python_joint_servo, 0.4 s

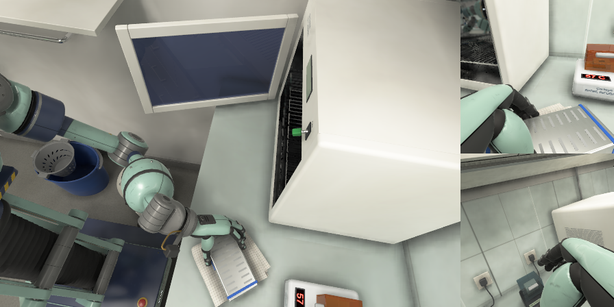R joints 59 69 -20 139 -129 89 -69, 500 -290 381, 66 47 -58, 68 -71 19, 96, tips 15 -12 123, 21 106 124, 4 106 125, -13 107 122. L joints 34 17 -40 111 0 -89 88, 599 73 43, 33 -39 -86, -81 -58 -5, 80, tips 15 1 126, 20 -95 127, 4 -94 126, -12 -94 121. Torso joints 415. Camera 592 -46 723, -4 52 -85, 99 16 6
right.servo_j([1.032, 1.205, -0.357, 2.420, -2.253, 1.545, -1.213])
right.gripper.move(0.096)
right.move_thumb(0.015, -0.012, 0.123)
right.move_index(0.021, 0.106, 0.124)
right.move_middle(0.004, 0.106, 0.125)
right.move_ring(-0.013, 0.107, 0.122)
left.servo_j([0.585, 0.299, -0.702, 1.929, 0.009, -1.551, 1.527])
left.gripper.move(0.080)
left.move_thumb(0.015, 0.001, 0.126)
left.move_index(0.020, -0.095, 0.127)
left.move_middle(0.004, -0.094, 0.126)
left.move_ring(-0.012, -0.094, 0.121)
torso.move(0.415)

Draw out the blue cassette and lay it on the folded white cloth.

right.servo_j([1.033, 1.203, -0.358, 2.419, -2.254, 1.545, -1.214])
left.servo_j([0.586, 0.297, -0.701, 1.922, 0.014, -1.551, 1.526])
left.gripper.move(0.084)
left.move_thumb(0.014, 0.002, 0.126)
left.move_index(0.021, -0.097, 0.127)
left.move_middle(0.004, -0.097, 0.125)
left.move_ring(-0.012, -0.096, 0.121)
